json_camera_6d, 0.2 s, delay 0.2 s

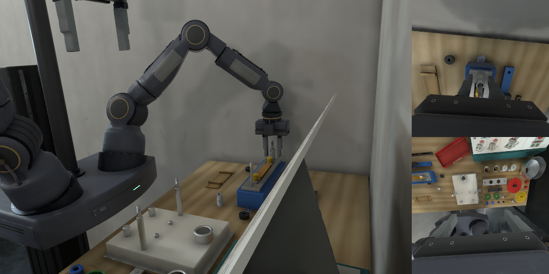R -183 -162 525, 7 96 26, -44 26 -86, 110. L 240 58 1089, 7 96 26, 89 5 -45, 35. Base. Camera 445, -7 -96 -26
{"right": {"position": [-0.183, -0.162, 0.525], "rotation": [0.896, 0.053, -0.442, -0.439, 0.263, -0.859], "gripper": 0.110}, "left": {"position": [0.240, 0.058, 1.089], "rotation": [0.446, -0.263, 0.855, 0.892, 0.054, -0.449], "gripper": 0.035}, "base": [0.000, 0.000, 0.000]}

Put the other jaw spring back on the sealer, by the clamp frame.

{"right": {"position": [-0.183, -0.162, 0.525], "rotation": [0.896, 0.052, -0.442, -0.439, 0.264, -0.859], "gripper": 0.110}, "left": {"position": [0.226, 0.003, 1.064], "rotation": [0.447, -0.264, 0.855, 0.892, 0.053, -0.449], "gripper": 0.035}, "base": [0.000, 0.000, 0.000]}
